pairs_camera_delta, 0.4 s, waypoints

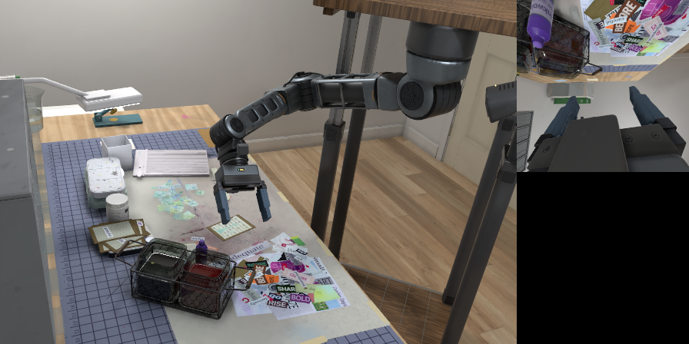R -28 103 1212, 22 90 -37, 88 -2 47, 94. Camera 850, 8 -87 -48

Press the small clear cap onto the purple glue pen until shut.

position x=-18 y=+10 z=+28 rotation rx=+2.0 ry=+1.8 rz=+2.7
